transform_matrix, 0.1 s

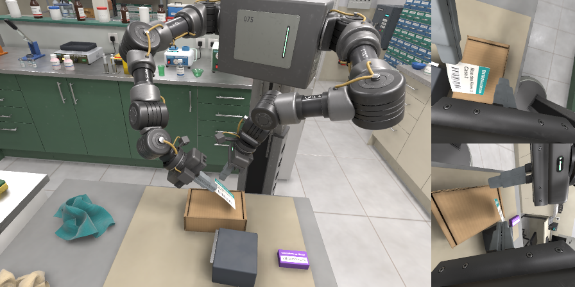R 548 37 171, -34 66 -67, -35 58 74, 0. L 455 29 139, 20 -37 -91, -90 -44 -2, 0. Camera 1036 288 682, -75 -38 -55, -47 88 4
right matrix: -0.874 -0.346 -0.341 0.548 -0.485 0.577 0.658 0.037 -0.030 0.740 -0.672 0.171; gripper: 0.000
left matrix: 0.391 -0.898 0.202 0.455 -0.817 -0.440 -0.372 0.029 0.423 -0.019 -0.906 0.139; gripper: 0.000

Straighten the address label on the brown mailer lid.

right matrix: -0.857 -0.362 -0.368 0.547 -0.515 0.569 0.641 0.026 -0.022 0.738 -0.674 0.152
